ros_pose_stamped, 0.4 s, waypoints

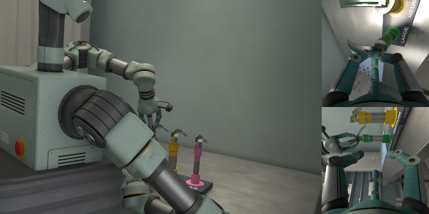R 408 63 100, 70 71 0, -36 36 -86, 62, tips 0 -39 147, 34 19 146, -34 20 147. L 562 212 205, 41 19 -89, -55 -72 -41, 0, tips 0 3 144, 5 -4 146, -7 -6 145. Base. Camera -398 -876 520, 67 73 -16, 74 -66 8
right_pose: {position: {x: 0.4078, y: 0.0625, z: 0.1003}, orientation: {x: -0.560, y: 0.430, z: -0.089, w: 0.702}}
right_gripper: {position: 0.0621}
right_thumb: {thumb_x: 0.0000, thumb_y: -0.0390, thumb_z: 0.1466}
right_index: {index_x: 0.0340, index_y: 0.0192, index_z: 0.1465}
right_middle: {middle_x: -0.0339, middle_y: 0.0197, middle_z: 0.1465}
left_pose: {position: {x: 0.5617, y: 0.2116, z: 0.2050}, orientation: {x: -0.914, y: 0.332, z: -0.164, w: 0.166}}
left_gripper: {position: 0.0000}
left_thumb: {thumb_x: 0.0000, thumb_y: 0.0033, thumb_z: 0.1436}
left_index: {index_x: 0.0049, index_y: -0.0038, index_z: 0.1458}
left_middle: {middle_x: -0.0072, middle_y: -0.0059, middle_z: 0.1449}
base: {forward: 0.0000, left: 0.0000, turn_left: 0.000}

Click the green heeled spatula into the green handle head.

right_pose: {position: {x: 0.4068, y: 0.0630, z: 0.1006}, orientation: {x: -0.563, y: 0.430, z: -0.090, w: 0.700}}
right_gripper: {position: 0.0619}
right_thumb: {thumb_x: 0.0000, thumb_y: -0.0398, thumb_z: 0.1460}
right_index: {index_x: 0.0336, index_y: 0.0190, index_z: 0.1468}
right_middle: {middle_x: -0.0344, middle_y: 0.0201, middle_z: 0.1470}
left_pose: {position: {x: 0.5603, y: 0.2117, z: 0.2154}, orientation: {x: -0.916, y: 0.333, z: -0.160, w: 0.160}}
left_gripper: {position: 0.0486}
left_thumb: {thumb_x: 0.0000, thumb_y: -0.0257, thumb_z: 0.1187}
left_index: {index_x: -0.0318, index_y: 0.0185, index_z: 0.1023}
left_middle: {middle_x: 0.0299, middle_y: 0.0175, middle_z: 0.1047}
base: {forward: 0.0000, left: 0.0005, turn_left: 0.001}
